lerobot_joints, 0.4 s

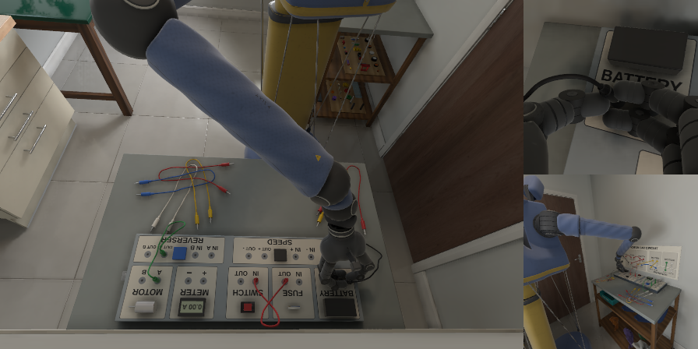R joints 79 39 -113 93 -30 -27 -132, 904 -177 50, 53 17 -83, -3 -97 -22, 0, tips 0 -13 159, 15 11 161, -15 3 157. Torso joints 861. Base. Camera 961 -482 793, -49 17 -86, 21 97 8
{"j1.pos": 79.3, "j2.pos": 38.8, "j3.pos": -113.3, "j4.pos": 92.7, "j5.pos": -29.7, "j6.pos": -27.3, "j7.pos": -131.7, "grip.pos": 0, "thumb_x.pos": 0.0, "thumb_y.pos": -12.5, "thumb_z.pos": 159.1, "index_x.pos": 15.2, "index_y.pos": 11.5, "index_z.pos": 160.6, "middle_x.pos": -15.2, "middle_y.pos": 2.7, "middle_z.pos": 157.1, "t1.pos": 861.4, "forward.pos": 0.0, "left.pos": 0.0, "turn_left.pos": 0.0}

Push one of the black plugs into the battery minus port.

{"j1.pos": 80.3, "j2.pos": 37.4, "j3.pos": -112.2, "j4.pos": 90.7, "j5.pos": -37.0, "j6.pos": -23.2, "j7.pos": -127.1, "grip.pos": 0, "thumb_x.pos": 0.0, "thumb_y.pos": -4.5, "thumb_z.pos": 155.0, "index_x.pos": 15.2, "index_y.pos": 0.1, "index_z.pos": 153.4, "middle_x.pos": -15.2, "middle_y.pos": 0.8, "middle_z.pos": 156.4, "t1.pos": 861.1, "forward.pos": 0.0, "left.pos": 0.1, "turn_left.pos": 0.0}
